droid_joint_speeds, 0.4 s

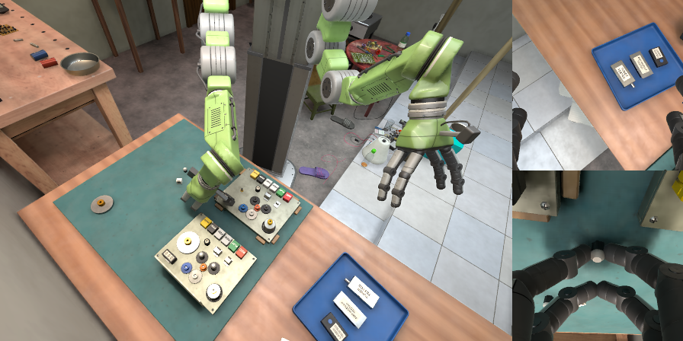R joints -27 36 38 14 24 -127 78, 581 -40 875, -5 -42 -91, 99 -12 0, 7, tips 18 -11 146, 18 12 146, -18 5 144, -18 -7 144. L joints 32 -17 83 74 42 -124 135, 509 469 1120, 53 36 -77, 56 -83 0, 126, tips 18 74 147, 18 -74 147, -18 -74 147, -18 74 147. Torso joints 713. Base. Camera 886 219 1518, -58 -16 -80, -35 93 8

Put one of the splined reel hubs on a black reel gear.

[-0.21, 0.02, 0.26, -0.15, 0.15, -0.23, 0.16, 1.00, 0.000, -0.007, 0.005, 0.000, 0.014, 0.007, 0.000, 0.014, 0.007, 0.000, -0.013, 0.008, 0.00, 0.00, 0.00, 0.00, 0.00, 0.00, 0.00, 0.00, 0.000, 0.000, 0.000, 0.000, 0.000, 0.000, 0.000, 0.000, 0.000, 0.000, 0.000, 0.000, 0.000, 0.000, 0.000, 0.000]
